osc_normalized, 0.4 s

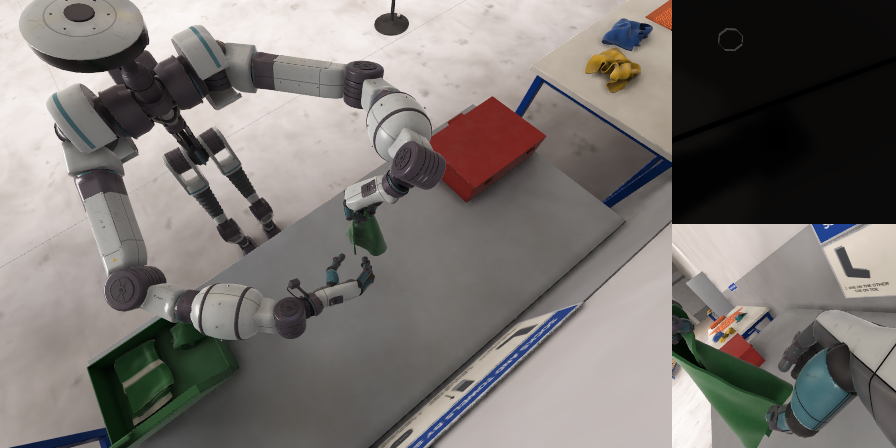R 773 205 1065, -58 71 -40, 78 63 0, 49, tips 22 23 153, 30 93 155, 6 93 154. L 722 289 1206, 2 4 -100, 51 86 4, 0, tips 19 -47 154, 30 -63 155, 6 -61 154. Base. Camera 1030 34 1988, -38 20 -90, 59 80 -7

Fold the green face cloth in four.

[-0.020, 0.023, -0.012, 0.000, 0.000, 0.000, 0.26, -0.001, 0.023, 0.000, 0.000, -0.024, 0.000, 0.000, -0.024, 0.000, 0.000, 0.000, 0.000, 0.000, 0.000, 0.000, 1.00, 0.000, 0.000, 0.000, 0.000, 0.000, 0.000, 0.000, 0.000, 0.000, 0.000, 0.000, 0.000]
